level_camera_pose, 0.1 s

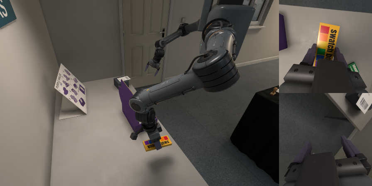R 117 618 1310, -32 94 12, -88 -34 32, 94. L 95 621 497, 30 95 9, 29 0 -96, 55. Base. Camera 760, 1 55 84, 100 -2 0
R529654578468594512412466532094 L524655374530595509529500404055 B500500500

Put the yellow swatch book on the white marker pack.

R529655577 L529655376531595501505500400045
